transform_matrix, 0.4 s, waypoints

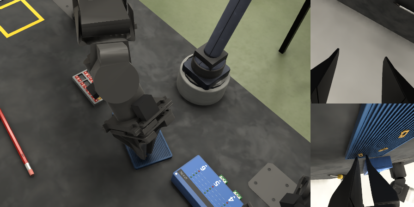R 198 44 869, -8 69 -72, -100 -9 2, 13. L 285 269 997, 84 -31 -44, 17 92 -35, 75. Camera 437 245 1457, -45 -36 -82, -73 67 10
right matrix: 0.054 -0.996 -0.076 0.198 -0.720 -0.092 0.687 0.044 -0.691 0.018 -0.722 0.869; gripper: 0.013
left matrix: -0.514 0.165 0.842 0.285 -0.219 0.924 -0.315 0.269 -0.829 -0.346 -0.439 0.997; gripper: 0.075

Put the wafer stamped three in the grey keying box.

right matrix: 0.023 -0.999 -0.039 0.199 -0.723 -0.044 0.689 0.049 -0.690 0.012 -0.723 0.869
left matrix: -0.514 0.165 0.841 0.285 -0.219 0.923 -0.315 0.269 -0.829 -0.346 -0.439 0.997
